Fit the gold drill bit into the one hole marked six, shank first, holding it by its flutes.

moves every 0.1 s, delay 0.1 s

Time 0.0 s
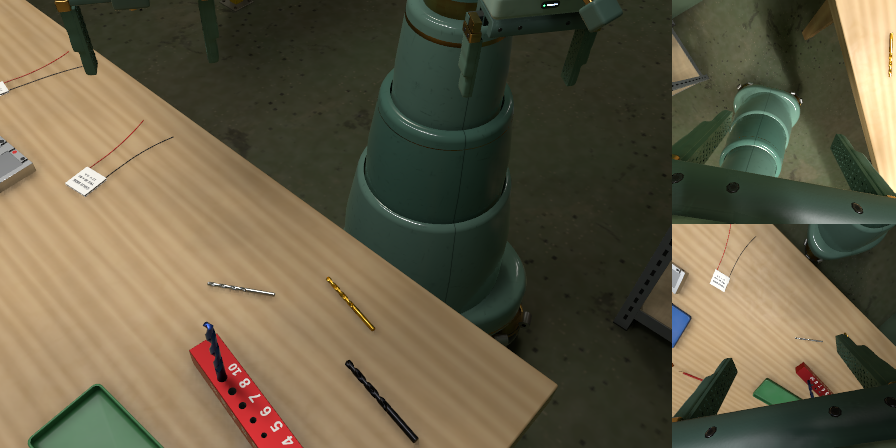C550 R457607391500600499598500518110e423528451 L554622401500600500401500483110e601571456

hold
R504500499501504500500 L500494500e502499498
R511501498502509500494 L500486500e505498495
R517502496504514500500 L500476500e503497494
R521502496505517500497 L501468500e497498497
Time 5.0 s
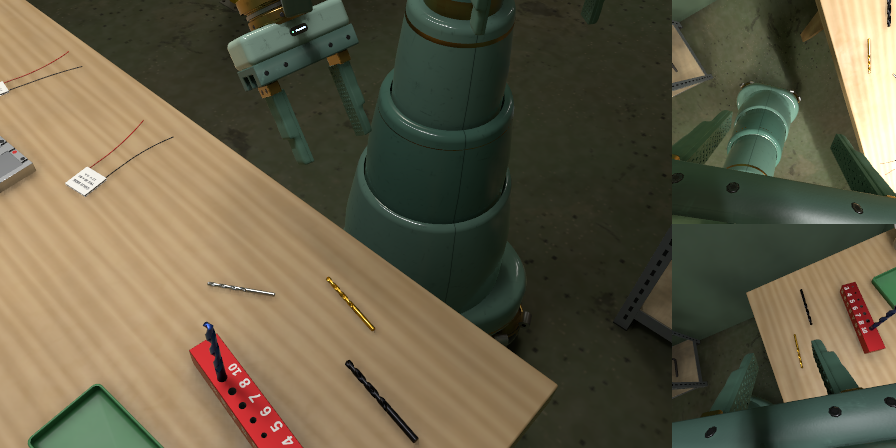C550 R503617372538576448419500441060e470578472 L554602401500600499401500483110e603568451

hold
hold
R500500500
L500500500
R500504500e504505501 L500503500e507501494
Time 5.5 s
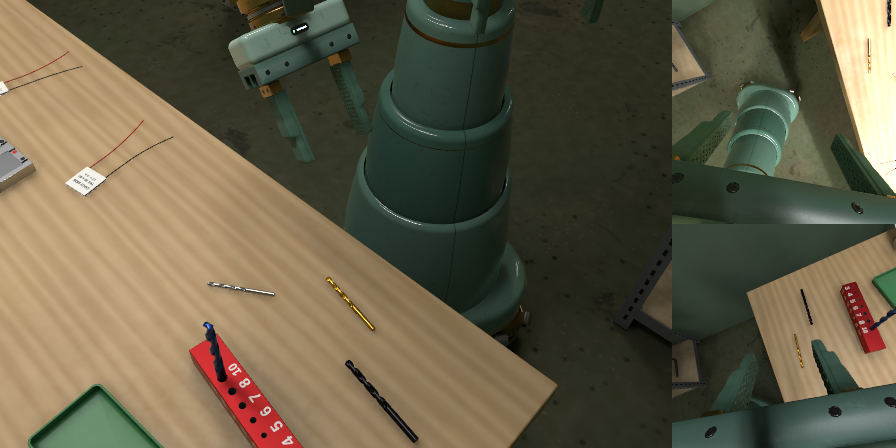C550 R503617372538577448419500441060e470578472 L554602401500600499401499483110e603568451

R500510500e506512501 L501510500e510506491
R501517500e506519501 L501517500e507515494
R501522500e505523501 L501523501e502521498
R500527500e506524501 L500527501e501523500
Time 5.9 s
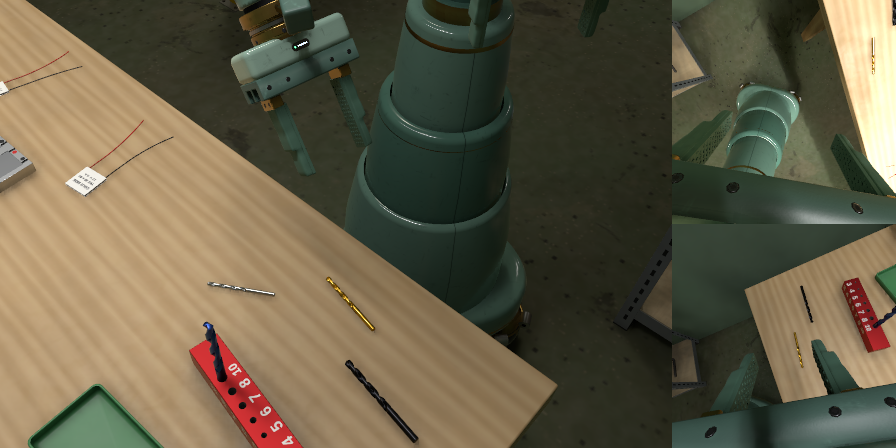C550 R503622372538576448419500441060e472582472 L554606401500600499401500483110e605571449

R499526501e505523501 L499526500e500522500
R500523501e504522501 L500523500e501521498
R501521501e503522501 L500521500e505519495
R501519500e502522500 L500519500e507518493
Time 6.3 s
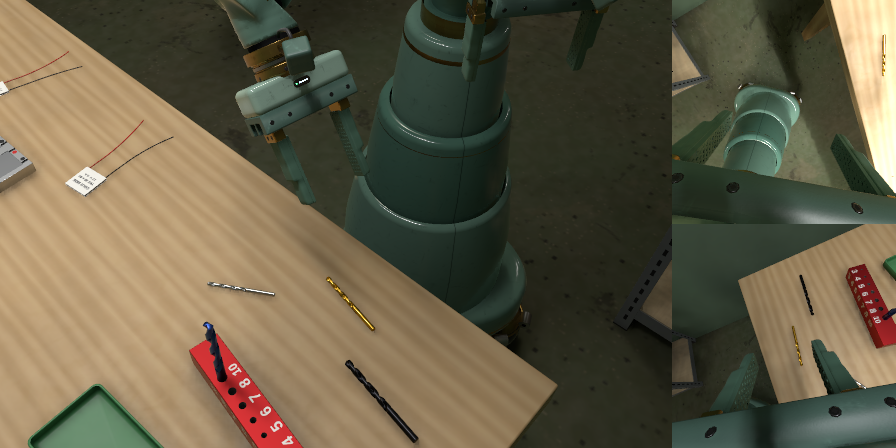C550 R503634372538576448419500441060e474592472 L554618401500600499401500483110e606581449

R500519500e502522500 L500519500e505519494
R500522500e503522500 L501522500e503521497
R500522500e503522500 L500522501e502522498
R500520500e502522500 L500520501e501522498
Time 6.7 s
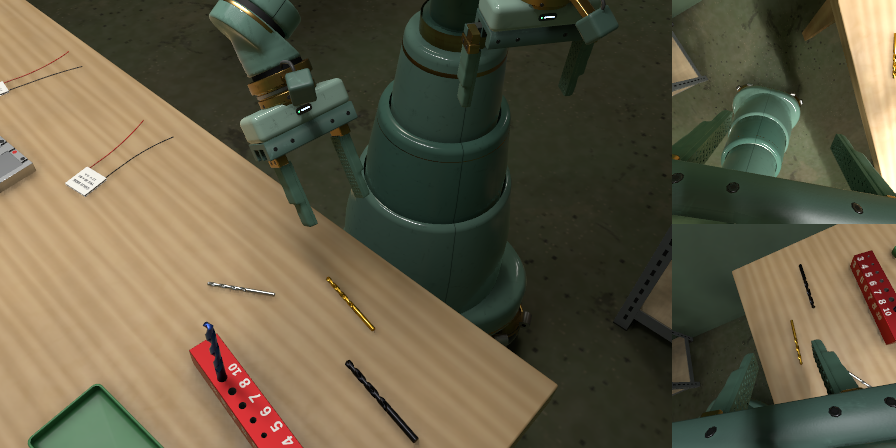C550 R503641372538576448419500441060e475601473 L554626401500600499401500483110e608589447

R500520500e502522500 L500520500e500522498
R500520501e503522501 L500520500e500522499
R500520501e503522501 L500520500e500522499
R500516500e503522500 L500516500e500521498
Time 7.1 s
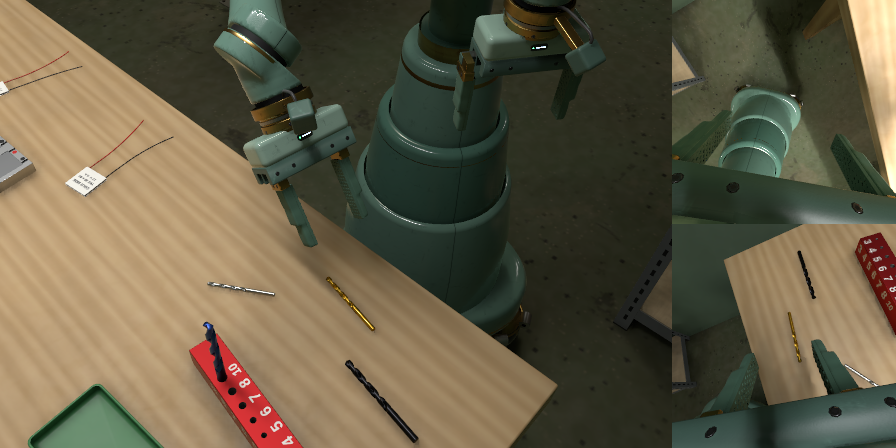C550 R503651372538577448419500441060e476610473 L554636401500600499401500483110e608598446

R500511500e503519500 L500511500e500518497
hold
R500500500
L500499501
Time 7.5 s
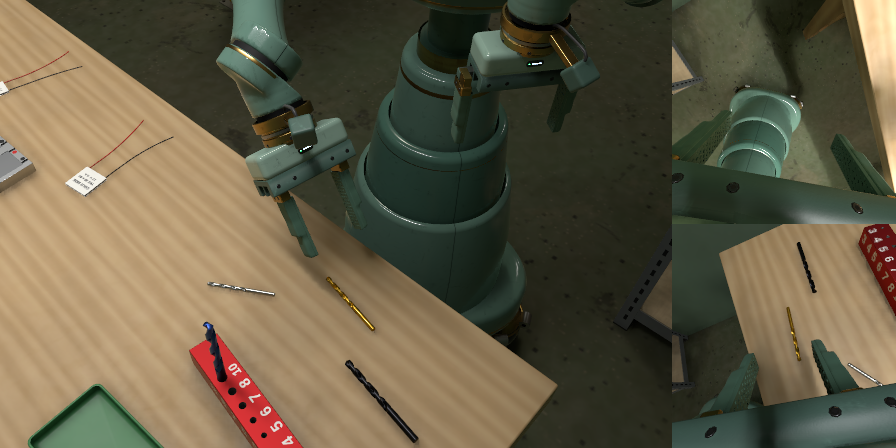C550 R503655372538576448419500441060e477617473 L554640401500600499401499483110e608605445

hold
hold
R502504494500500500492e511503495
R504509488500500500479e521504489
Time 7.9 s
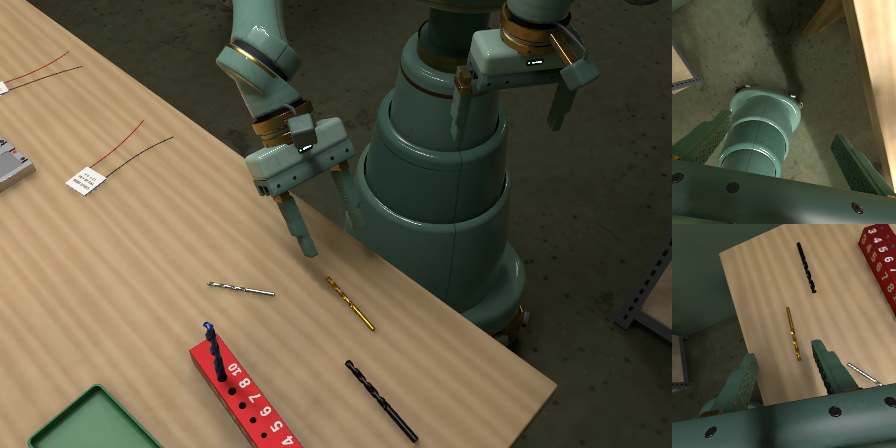C550 R503655372538577448419500441057e477617473 L554639401500600499401499483110e608605445

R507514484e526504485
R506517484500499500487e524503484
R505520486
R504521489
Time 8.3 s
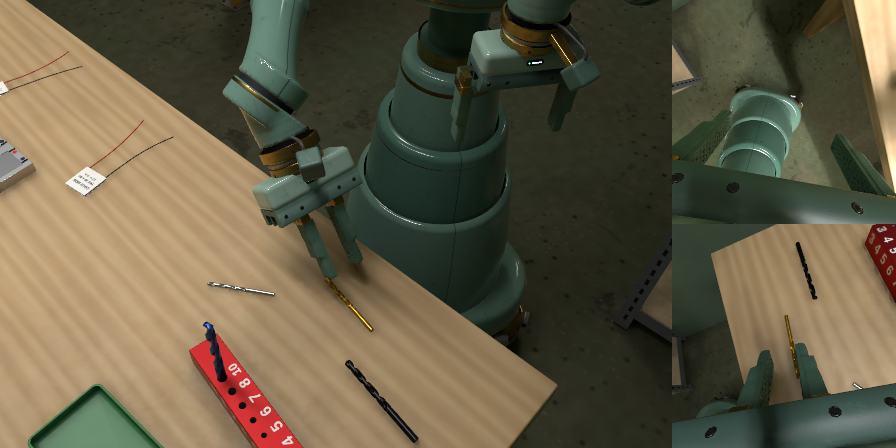C550 R505661365539576448420500440026e486619467 L554639401500600499401499483110e608605445

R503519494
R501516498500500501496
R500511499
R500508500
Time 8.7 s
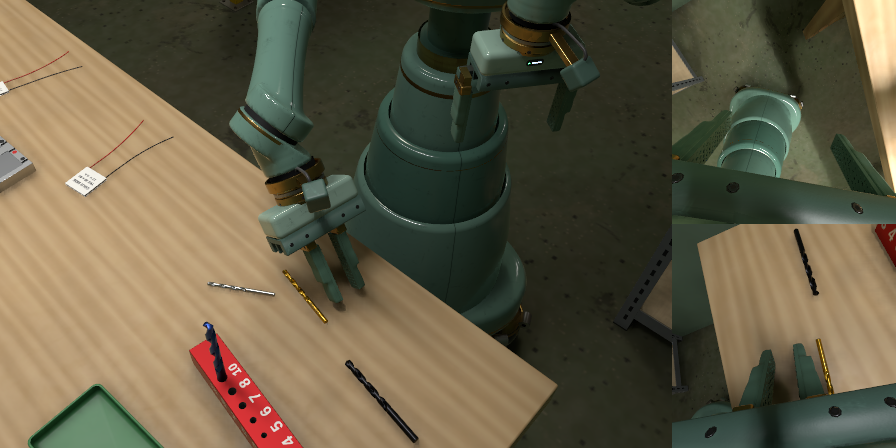C550 R506669362538577449420500440022e488619463 L554639401500600499401499483110e608605445

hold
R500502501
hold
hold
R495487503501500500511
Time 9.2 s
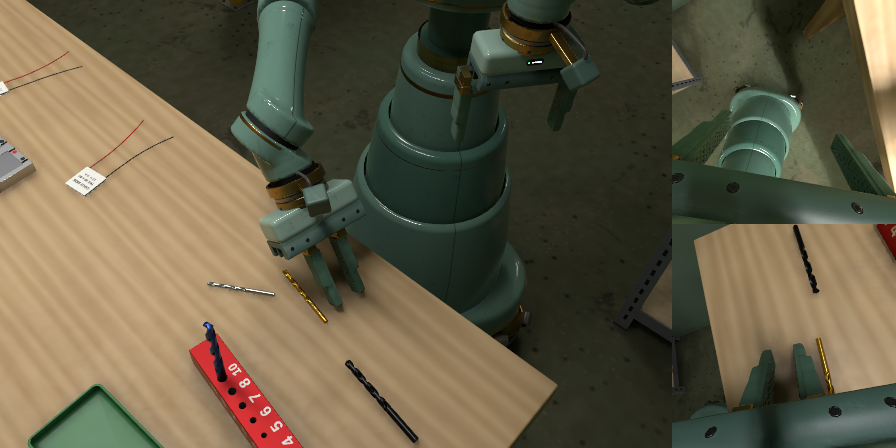C550 R506670362538576448420500440022e488619462 L554639401500600499401499483110e608605445

R489472506501501500529
R476466511
R466473516500501500538
R465488514500502499500
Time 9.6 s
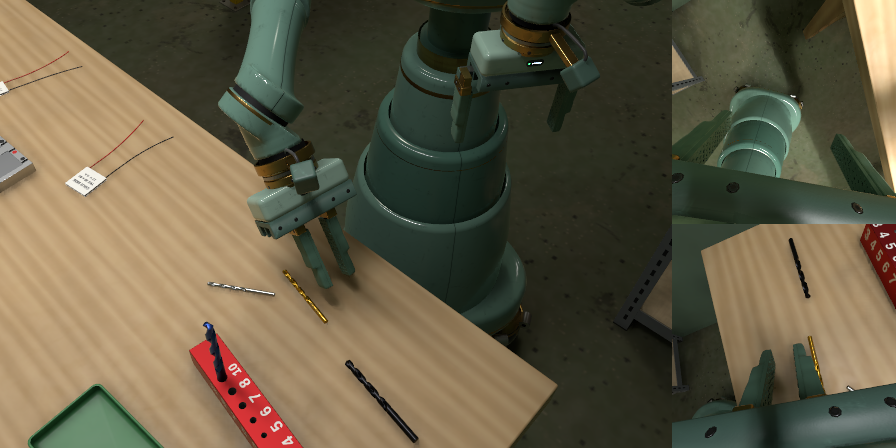C550 R503663364538577448419500441022e485619466 L554639401500600499401499483110e608605445

R473501510
R485504505500501500500
R495501502
hold
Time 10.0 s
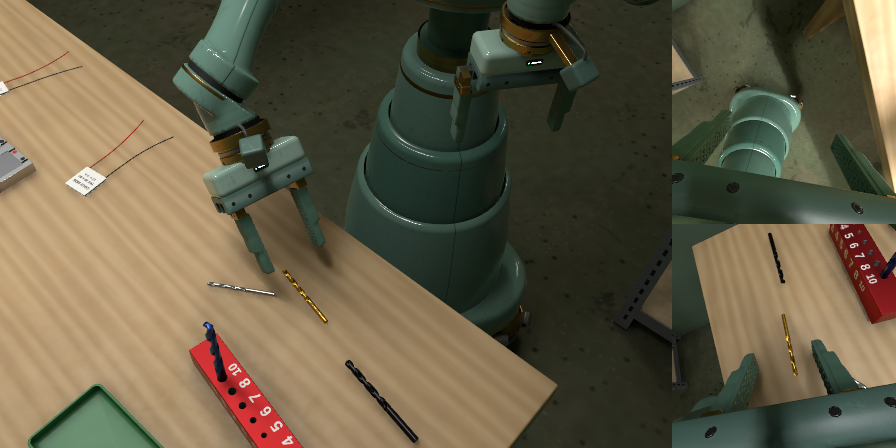C550 R490660369537577447418500443060e479618470 L554639401500600499401499483110e608605445

hold
R500500500
hold
R501502498500500500487
R503507494
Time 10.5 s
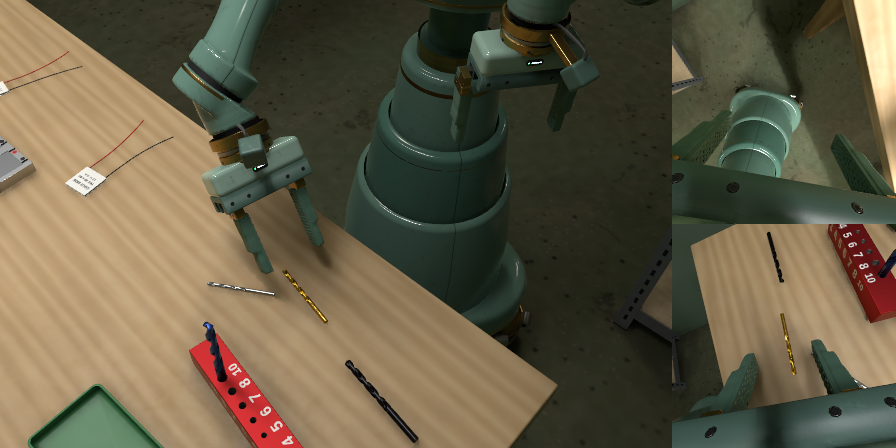C550 R490660369537577447418500443060e479618470 L554639401500600499401500483110e608605445

R505513491500499500473
R505518490
R504518493500499500500
R502515496
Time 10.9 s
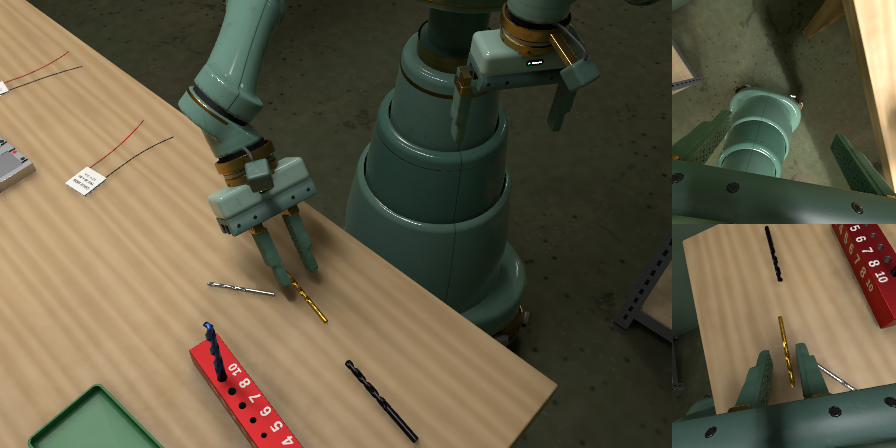C550 R492666365537577448419500442027e480618466 L554639401500600499401499483110e608605445

R501512499500500500495
R501510500
R500506500
R500503501
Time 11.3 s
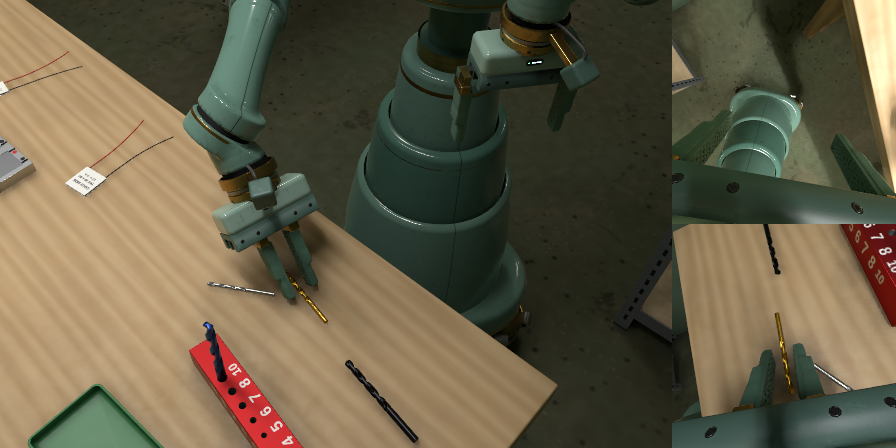C550 R492670365538576448419500442022e481618464 L554639401500600499401499483110e608605445

hold
hold
L500500500
R500503500501500500478
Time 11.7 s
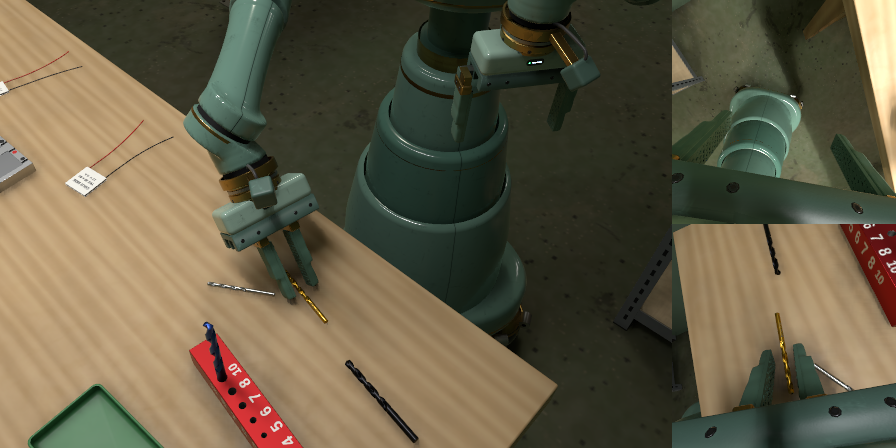C550 R492670365538576447419500442022e481618465 L554639401500600499401499483110e608605445

hold
hold
hold
R502500501502498501500
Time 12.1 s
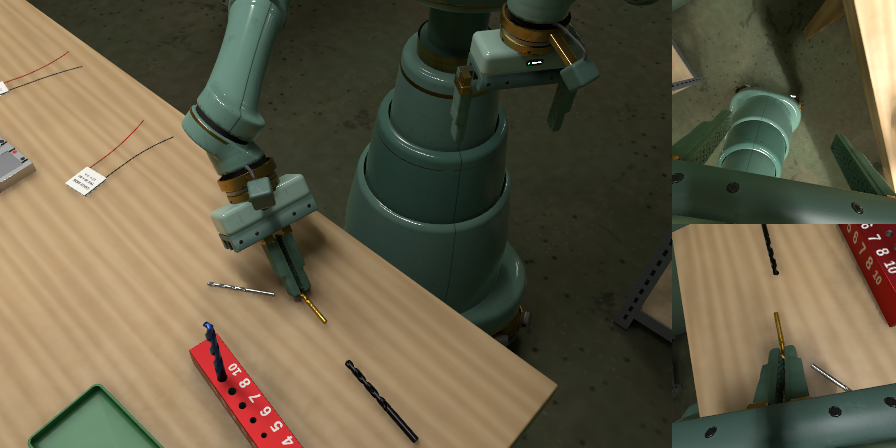C550 R492670364537576447419500442004e481618464 L554639401500600499401499483110e608605445

R502493501504494503500
R501486498507490505500
R500481496509487507500
R499480494509485509500
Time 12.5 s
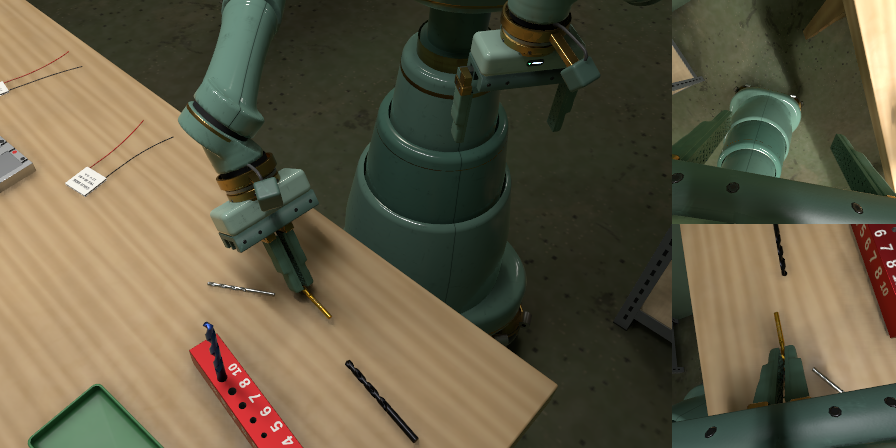C550 R493667364538582457425500434004e479617461 L554639401500600499401500483110e608605445

R499481493509485510500
R498482491509485510500
R497482489508485511500
R498483488508485511500
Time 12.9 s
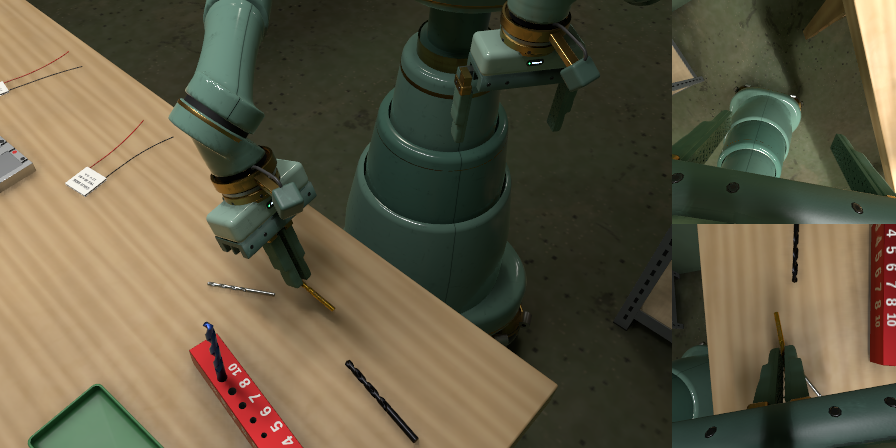C550 R492660361533591476441500420004e474614449 L554639401500600499401500483110e608605445

R498485487507485512500
R498486486506485512500
R497486485505485512500
R497487484505485512500
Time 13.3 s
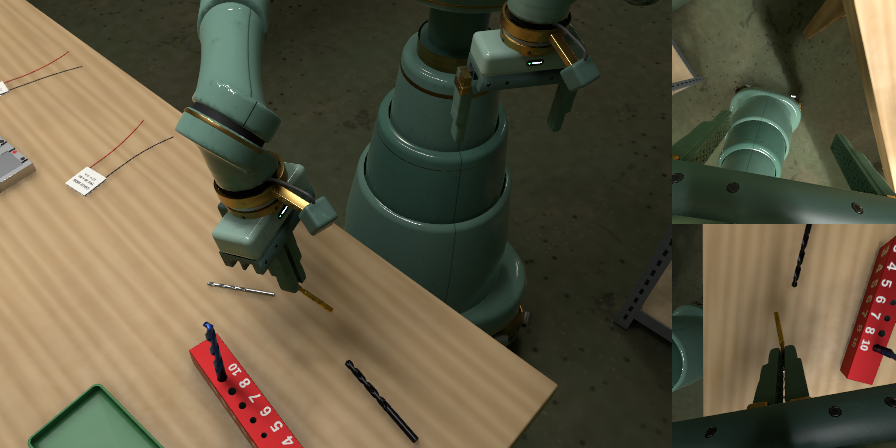C550 R491654355520598491459500409004e474608434 L554639401500600499401500483110e608605445

R497488483504485512500
R497489483503485513500
R497490483502485513500
R497491482502485513500
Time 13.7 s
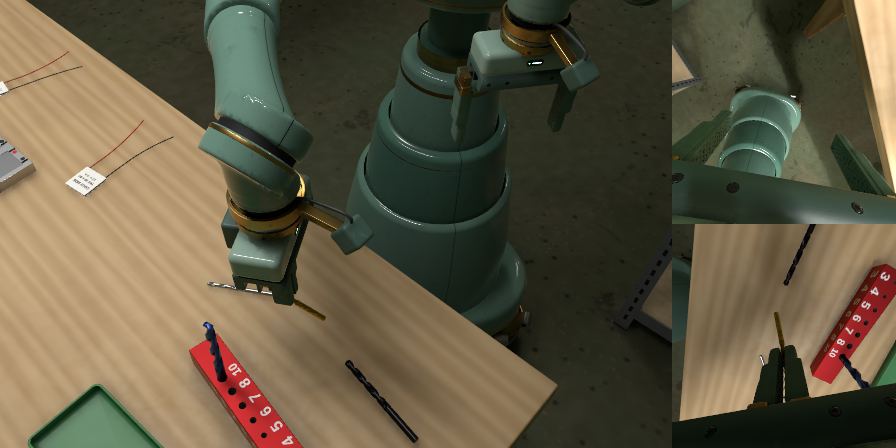C550 R489649348503600499480500402004e478600421 L554639401500600499401500483110e608605445

R497491482501485513500
R496492482500485513500
R496493482499485513500
R496495482498486513500
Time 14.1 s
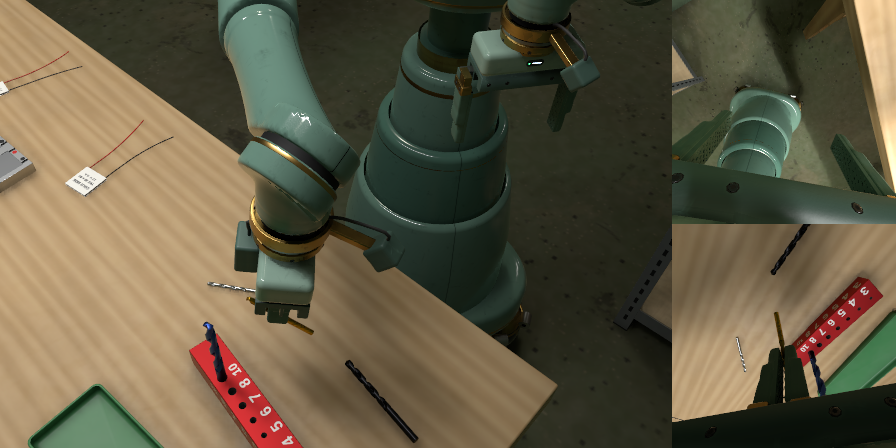C550 R488646340484599500502500400004e482593412 L554639401500600499401500483110e608605445

R496496483498486514500
R496496483497485513500
R496497483496485513500
R496498484496485513500
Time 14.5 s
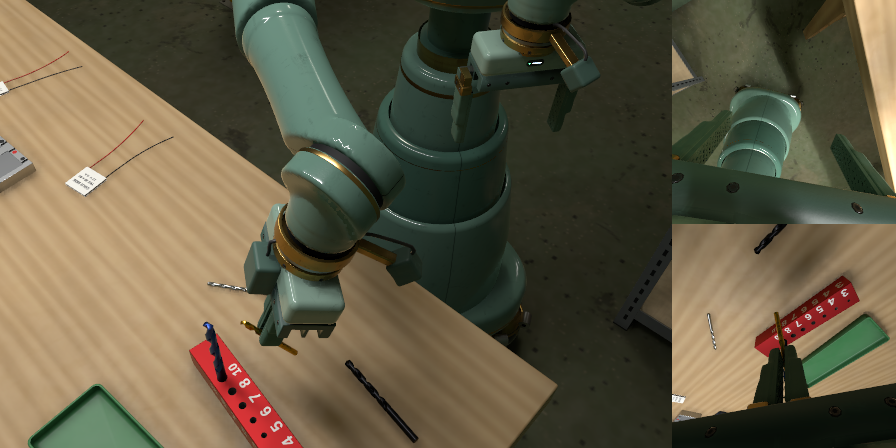C550 R486644333466594492523500403004e486587407 L554639401500600499401500483110e608605445

R496499486495485512500
R497500487495485512500
R496502488494485512500
R497503489493485512500
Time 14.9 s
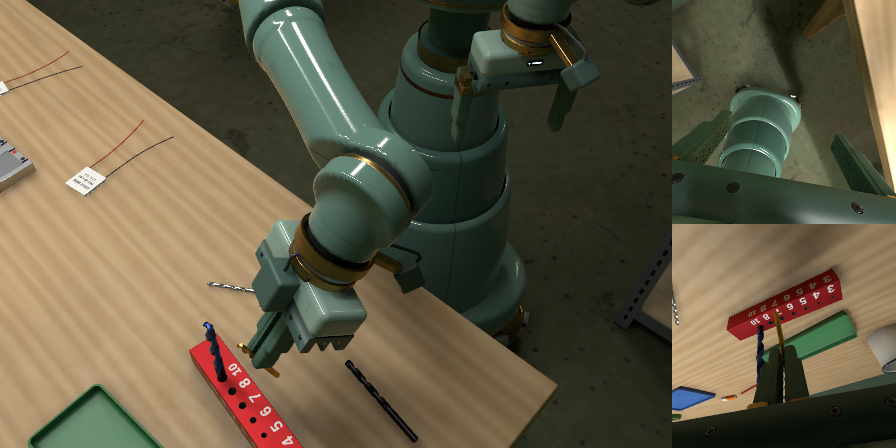C550 R484644327452585478543500410004e487587407 L554639401500600499401500483110e608605445

R497504490492485511500
R497504492492485511500
R498505494492485510500
R498506496492487509500
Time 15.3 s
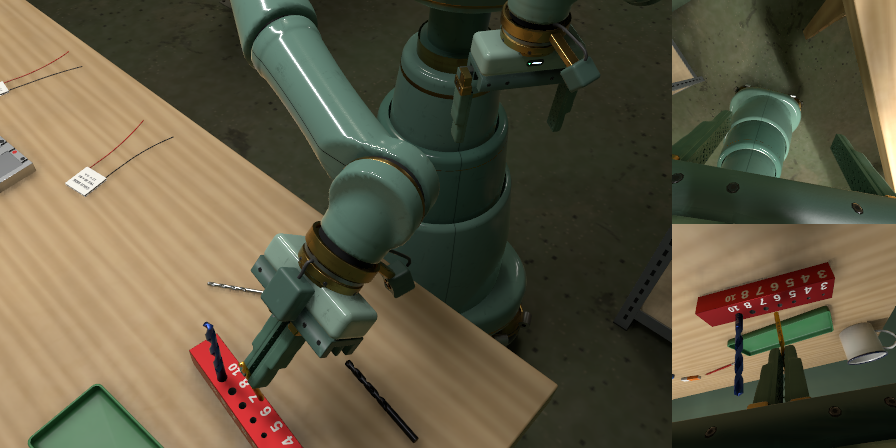C550 R483646323446573458561500421004e484590409 L554639401500600499401499483110e608605445

R499506497493489507500
R499504499496493504500
hold
R499500500499499500500
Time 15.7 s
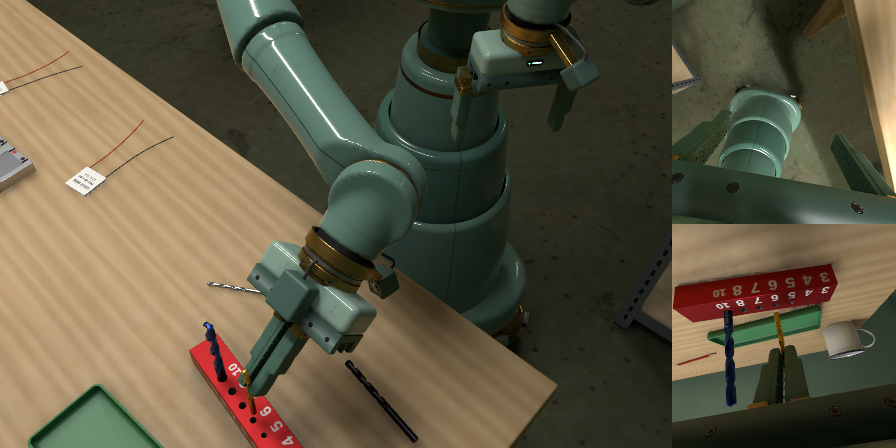C550 R483649322447565446572500430004e480592413 L554639401500600499401499483110e608605445

hold
hold
R500503499
R500507498
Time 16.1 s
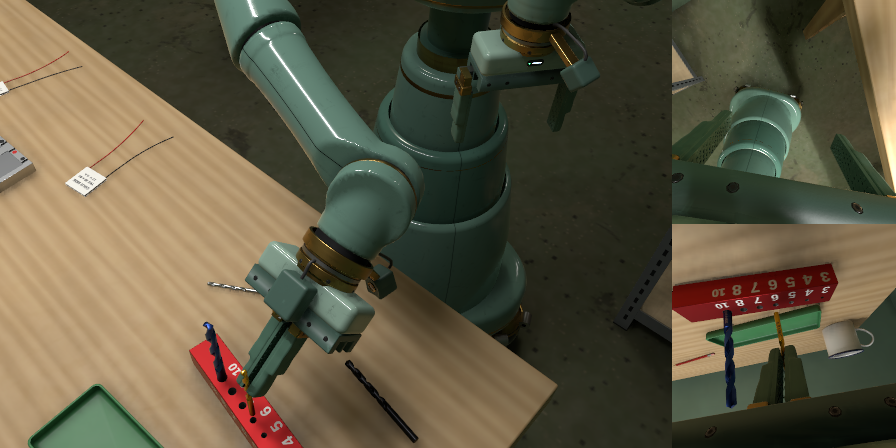C550 R483649322447564445572500430004e479593413 L554639401500600499401500483110e608605445

R500507498
R500504500
R500501500500500500500
hold
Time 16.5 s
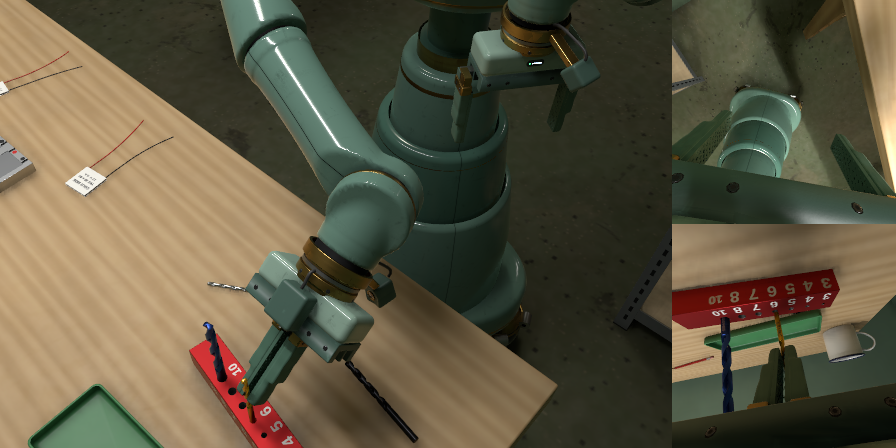C550 R483651321447564445572500430004e481592412 L554639401500600499401499483110e608605445

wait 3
R500499501
hold
R499499500
hold
hold
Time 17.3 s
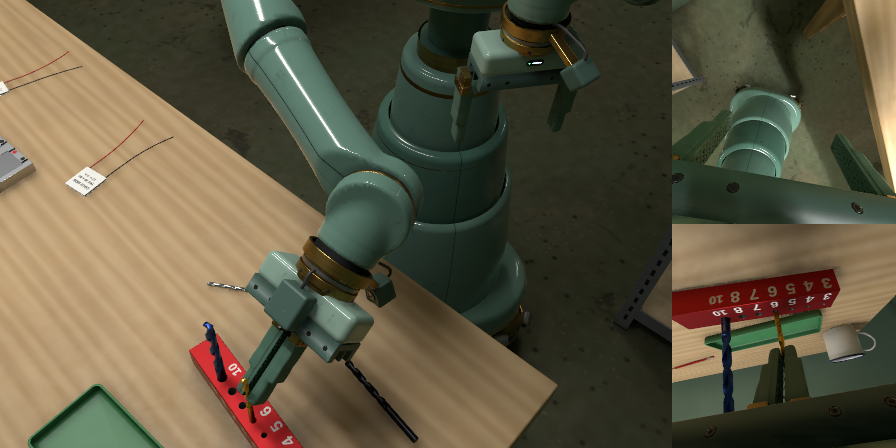C550 R482651321447564445572500430004e481592412 L554639401500600499401499483110e608605445

hold
R501500501
hold
R501501501
R500502501
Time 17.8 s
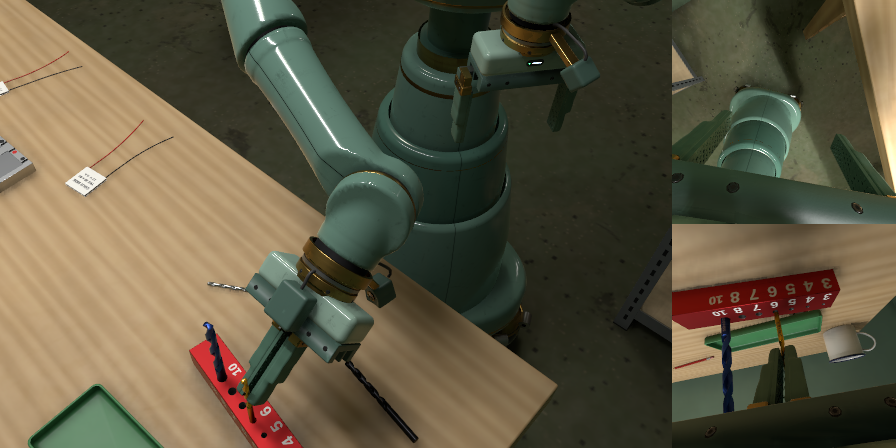C550 R483651321447564445572500430004e481592412 L554639401500600499401499483110e608605445

R500503501
R500503500
hold
hold
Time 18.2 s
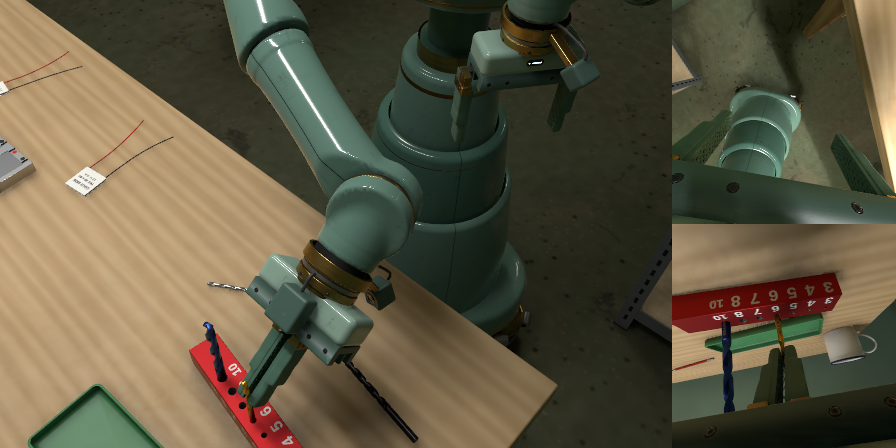C550 R483653321447564445572500430004e482593412 L554639401500600499401499483110e608605445

hold
R500503501
R500506501
R500508500
R500508500
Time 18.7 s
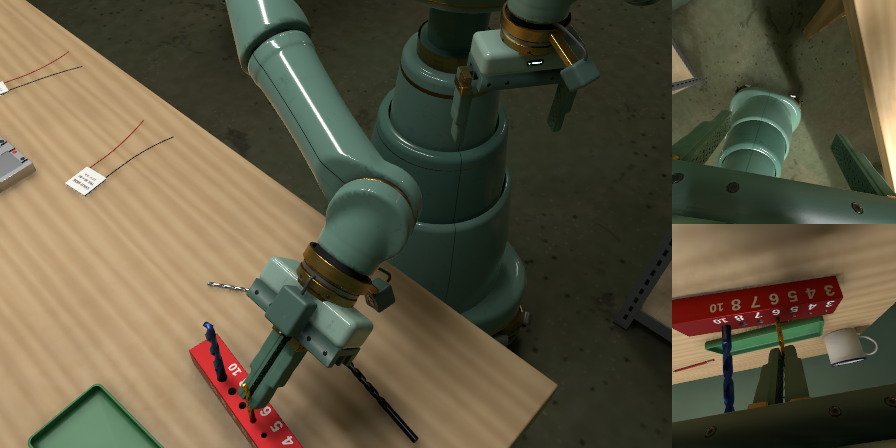C550 R483654321447564445572500430004e483593412 L554639401500600499401499483110e608605445

R500509501
R500511500
R499506499
R500505500
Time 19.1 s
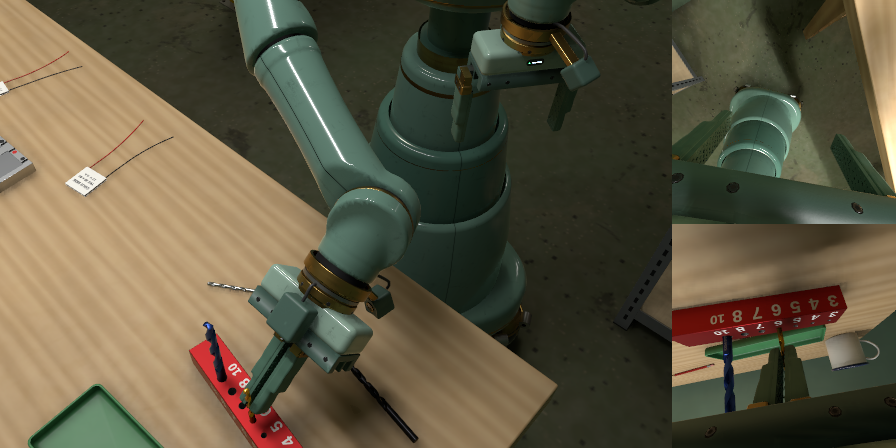C550 R483657321447564445572500430004e485593412 L554639401500600499401499483110e608605445

hold
hold
hold
R500501500500500500522
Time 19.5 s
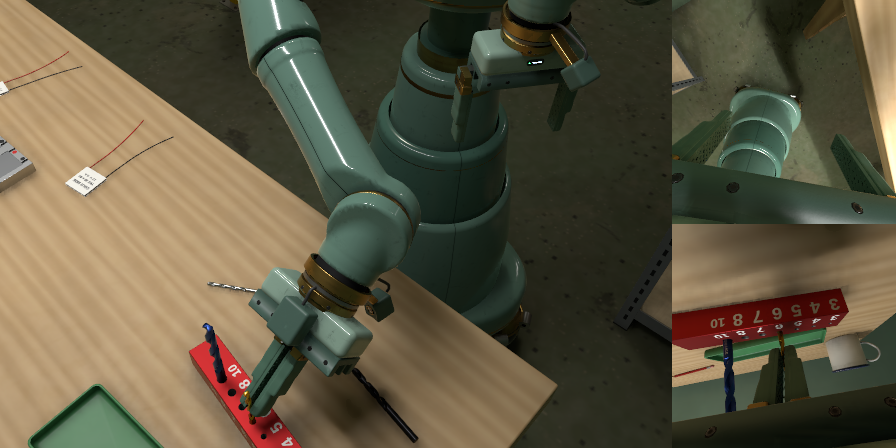C550 R483658321447564445572500430004e486593412 L554639401500600499401499483110e608605445

hold
hold
hold
R503497503e496498500
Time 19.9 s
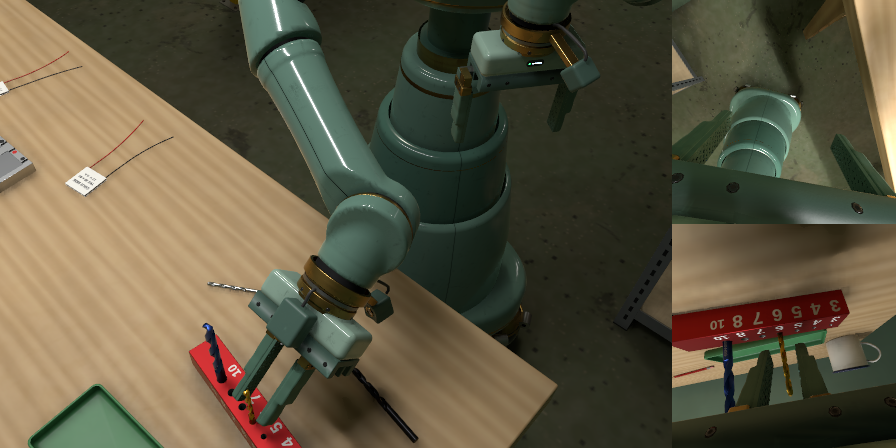C550 R482658321447564445572500430026e486593412 L554639401500600499401499483110e608605445

R506493507
R510488512
R514483516
R518477519
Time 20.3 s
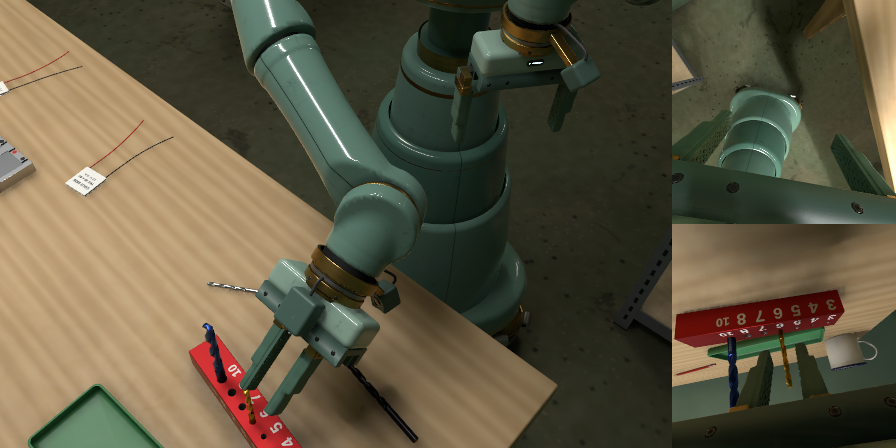C550 R485656323447564445572500430026e483593413 L554639401500600499401499483110e608605445

R519472519
R517471518
R513474514
R508482509
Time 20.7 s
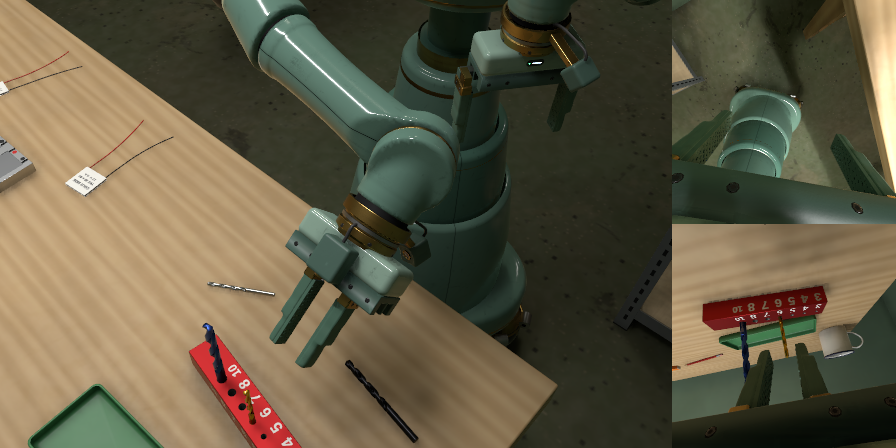C550 R493645331447564444572499431026e478597418 L554639401500600499401499483110e608605445

R504491504
hold
hold
hold
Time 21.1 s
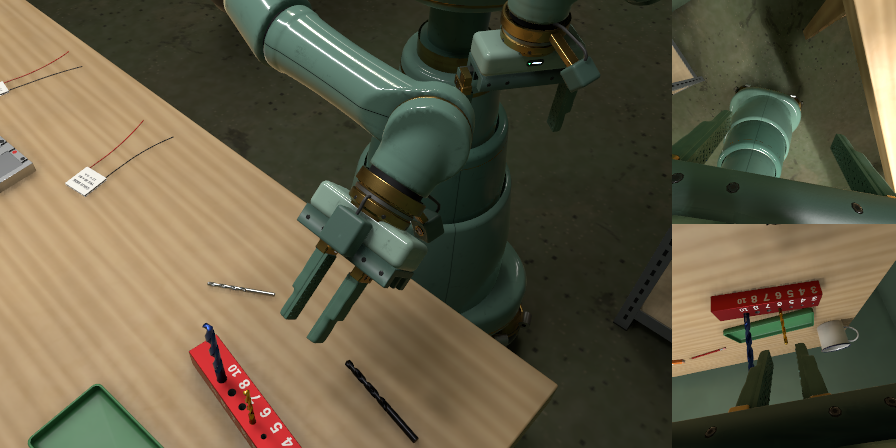C550 R495640334447564445572500430026e478598419 L554639401500600499401499483110e608605445

hold
hold
hold
hold
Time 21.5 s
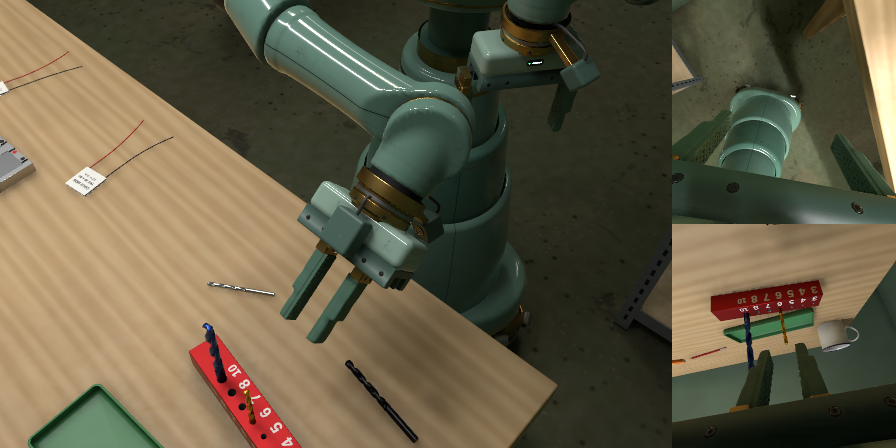C550 R495640333447564445572500430026e478598419 L554639401500600499401499483110e608605445

hold
hold
hold
hold
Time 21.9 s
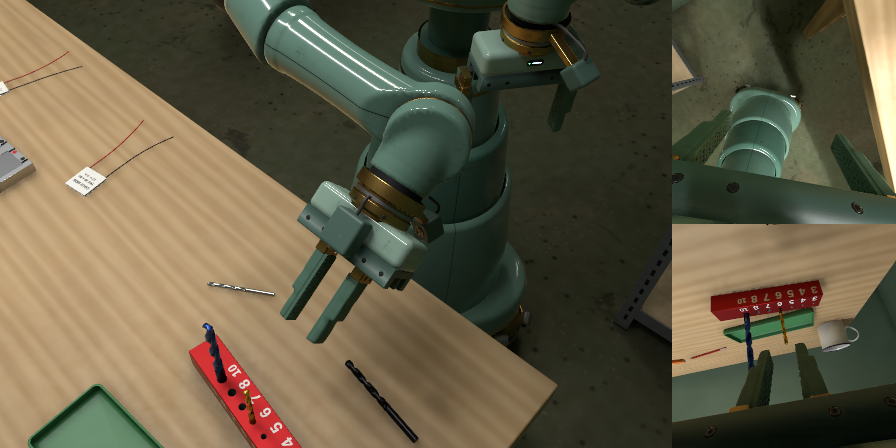C550 R495641333447564445572500430026e478598419 L554639401500600499401499483110e608605445

done
